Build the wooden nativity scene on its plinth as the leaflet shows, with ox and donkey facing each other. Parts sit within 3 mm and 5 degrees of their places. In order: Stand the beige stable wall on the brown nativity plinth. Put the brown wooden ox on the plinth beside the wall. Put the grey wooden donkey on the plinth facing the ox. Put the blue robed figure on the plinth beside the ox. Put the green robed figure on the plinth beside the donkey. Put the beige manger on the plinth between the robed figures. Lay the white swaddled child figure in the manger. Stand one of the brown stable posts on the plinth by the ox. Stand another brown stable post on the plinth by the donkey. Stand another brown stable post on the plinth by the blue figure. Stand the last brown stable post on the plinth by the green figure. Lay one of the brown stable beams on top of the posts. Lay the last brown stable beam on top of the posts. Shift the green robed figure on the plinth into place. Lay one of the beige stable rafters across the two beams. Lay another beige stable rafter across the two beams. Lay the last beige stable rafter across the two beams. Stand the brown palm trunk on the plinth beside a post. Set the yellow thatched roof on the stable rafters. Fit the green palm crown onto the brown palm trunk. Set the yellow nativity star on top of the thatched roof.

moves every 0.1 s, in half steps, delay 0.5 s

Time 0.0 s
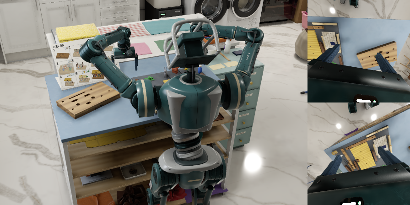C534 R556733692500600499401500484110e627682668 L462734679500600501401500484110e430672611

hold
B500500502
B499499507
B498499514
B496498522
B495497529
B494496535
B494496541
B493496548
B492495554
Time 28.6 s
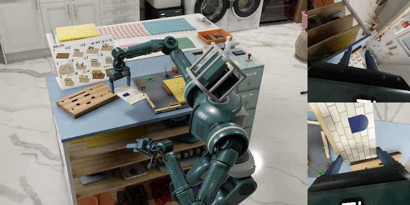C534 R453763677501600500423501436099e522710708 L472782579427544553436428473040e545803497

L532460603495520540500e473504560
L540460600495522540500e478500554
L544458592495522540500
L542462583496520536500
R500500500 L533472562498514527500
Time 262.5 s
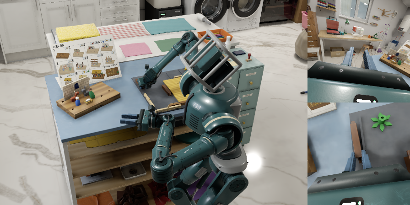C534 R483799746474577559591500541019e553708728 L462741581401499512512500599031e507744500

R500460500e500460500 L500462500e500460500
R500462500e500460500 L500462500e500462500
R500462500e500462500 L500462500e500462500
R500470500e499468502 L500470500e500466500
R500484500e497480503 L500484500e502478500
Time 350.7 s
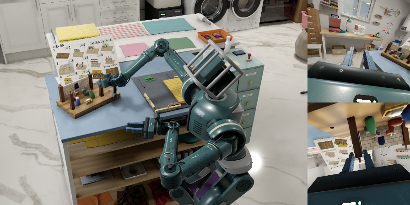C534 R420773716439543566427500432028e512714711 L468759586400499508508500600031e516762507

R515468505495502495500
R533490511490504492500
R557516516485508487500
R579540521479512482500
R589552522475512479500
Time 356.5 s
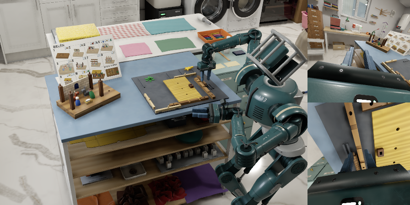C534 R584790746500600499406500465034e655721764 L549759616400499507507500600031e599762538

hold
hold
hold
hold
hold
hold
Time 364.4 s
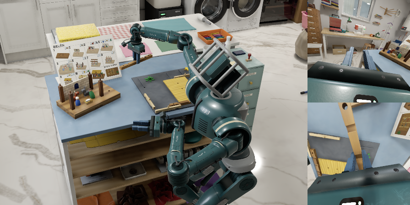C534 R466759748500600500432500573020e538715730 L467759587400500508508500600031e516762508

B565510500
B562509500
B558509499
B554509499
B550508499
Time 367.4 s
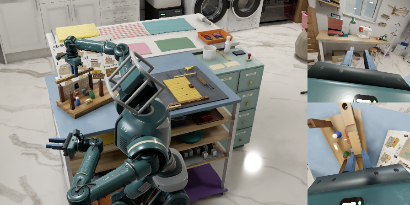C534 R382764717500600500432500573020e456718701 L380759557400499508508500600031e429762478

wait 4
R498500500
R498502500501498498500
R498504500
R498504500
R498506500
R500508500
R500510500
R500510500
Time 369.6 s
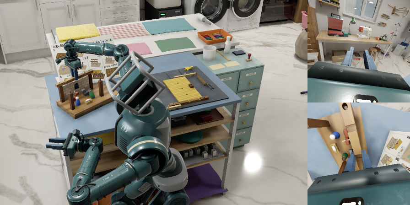C534 R382769717501600500431500572020e455719702 L380759557400499508508500600031e429762478

R500502500500500500509
hold
hold
hold
hold
R500492500
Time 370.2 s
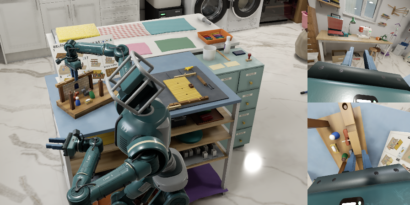C534 R382770717500600500431500573025e455720702 L380759557400499508508500600031e429762478

R501482498500500500504
R505466495
R512454489
R525448476
R538450460500502500500
R540468443500506500500
R537494428500508500500
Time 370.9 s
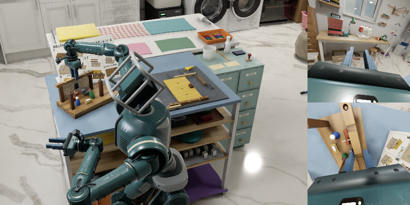C534 R382769717501600500431500572032e455719702 L380759557400499508508500600031e429762478

R526522418500512500500
R518542412500516500500
R514552410498518499500
R512552409498520500500
R507554408498520500500
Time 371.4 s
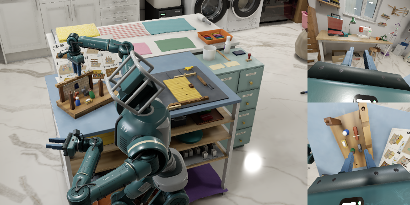C534 R389757708500600500433500574033e463714701 L380759557400499508508500600031e429762478

R505554408498518500500
R505554408498518500500e472480484
R508554410500518500500
R513550413500516500500
R516546420499514502500
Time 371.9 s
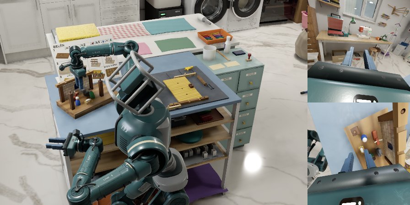C534 R395768681500600501446499584033e467712700 L380759557400499508508500600031e429762478

R515534439499512502500
R509520461498508500500
R504510481
R501504494
hold
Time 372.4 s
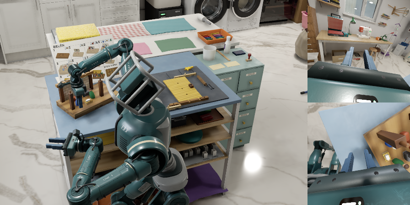C534 R398783657501600501461499592033e458706694 L380759557400499508508500600031e429762478

hold
B498500500
B493499500
B487498500
B480497501
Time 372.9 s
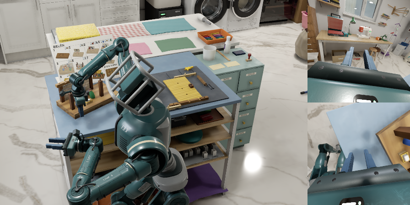C534 R400787650500600500465500594033e456704692 L380759557400499508508500600031e429762478

B473495501
B466494501
B461494500
B455493501
B450492501
B445491501
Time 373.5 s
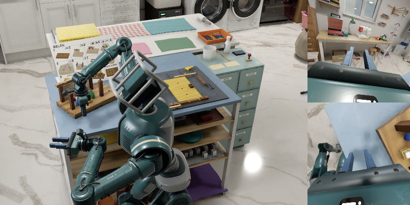C534 R405787651500600500465500594033e461704694 L385759558400500508508500600031e434762480

B441491501
B438490502
B435489502
B432489501
B431489501
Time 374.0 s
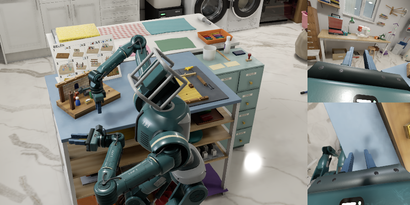C534 R426787659500600500465500594033e482704702 L407759566400500508508500600031e456762487

B430489502
B429489502
B430489501
B431489501
B433489502
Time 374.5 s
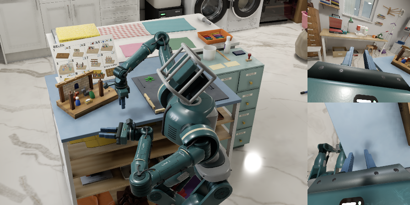C534 R463787672500600500464500593033e522704716 L444759579400499507507500600031e497762502

B435489502
B438490501
B442491501
B446491501
B451492501
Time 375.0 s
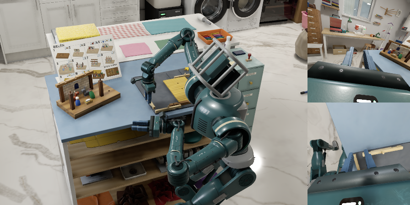C534 R499787685500600500464500593033e557704729 L481759592400499507507500600031e535762515

B456493501
B462494501
B468495501
B474496501
B481497501
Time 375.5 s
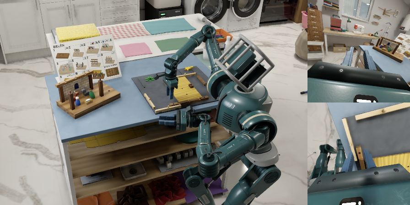C534 R529787696500600500463500593033e586704740 L512759603400499506506500600031e565762526

B488498500
B494499500
hold
hold
R507506503
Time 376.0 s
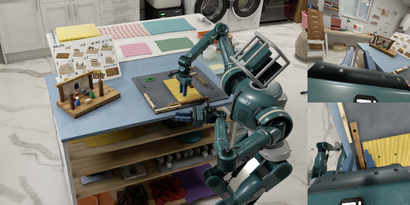C534 R546787702500600500463500593033e600704746 L528759608400499506506500600031e579762531

R515512505500502500500
R524520507
R528526508500504500500
R527522508
R520514506
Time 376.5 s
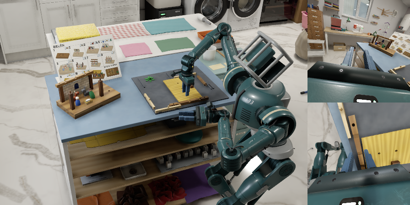C534 R548787703500600500463500593033e603704747 L531759609400499506506500600031e582762532

R509508502
hold
hold
hold
hold
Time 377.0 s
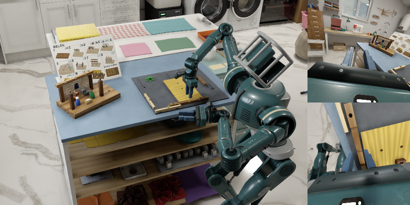C534 R555792705500600500465500594033e607706749 L531759610400499506506500600031e582762532

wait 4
R500508502
R499514502
R497522503
R499524502500502500500
R498520500
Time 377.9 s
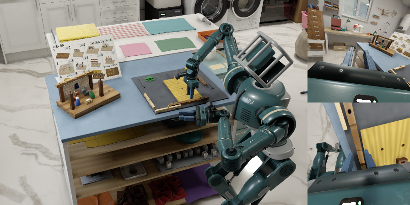C534 R556793705500600500465500594033e607706749 L531759610400499506506500600031e582762532

R500512500
hold
hold
hold
R500502498
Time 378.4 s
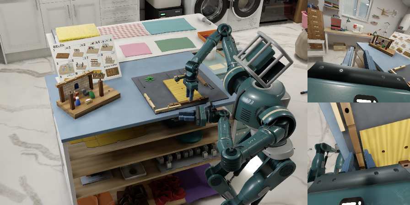C534 R555798705500600500466500594033e604707750 L531759610400499506506500600031e582762532

R500506498
R500508500
R500510500
R500510500498500499500
R500510500
R500510500
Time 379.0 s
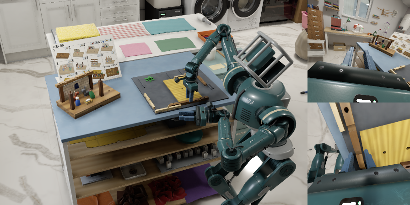C534 R555799705500600500466500594033e604708749 L531759610400499506506500600031e582762532

R500510500
R500510500
R500508500
R500500500
hold
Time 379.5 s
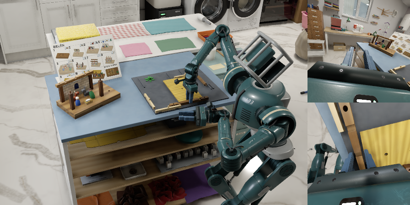C534 R555802705501600499466501594033e603709750 L531759610400499506506500600031e582762532

hold
hold
hold
hold
R500494500
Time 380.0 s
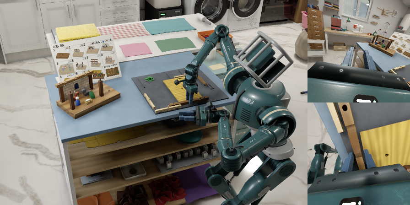C534 R555803705501600499466501594033e602709750 L531759610400499506506500600031e582762532

R500488500
R500478500
R500472500502500500500
R500468500
R500470500
R500476500
R500486500
R500494500
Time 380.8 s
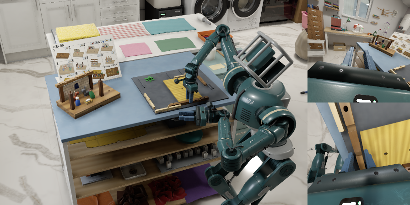C534 R555799705501600499466501594033e604708750 L531759610400499506506500600031e582762532

hold
hold
hold
R501500498
R501500498500498502500
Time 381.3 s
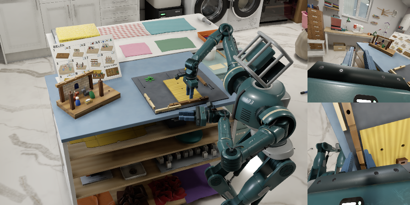C534 R555793705501600500466501594033e607707750 L531759610400499506506500600031e582762532

R500500498
R500500498
hold
hold
hold
hold
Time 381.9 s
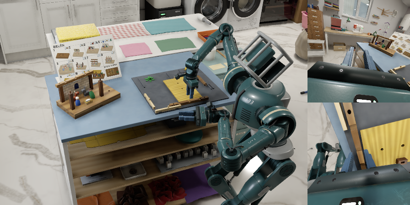C534 R555793705500600500465500594033e607707750 L531759610400499506506500600031e582762532

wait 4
R500508500
R500516502
R500522502
R500524502500502500500
R499518502
R499512502
hold
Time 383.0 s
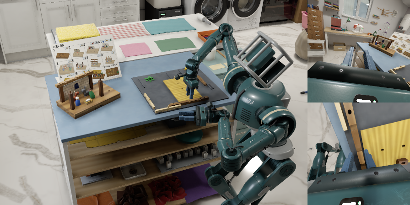C534 R555794705500600500465500594033e607707750 L531759610400499506506500600031e582762532

hold
hold
R500502498
R500504500
R500508500
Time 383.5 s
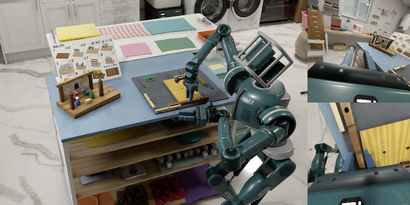C534 R555799705500600500466500594033e604708750 L531759610400499506506500600031e582762532

R500510500
R500510500
R502510500500498498500
R502510500
R500510500500500500500
R500510500
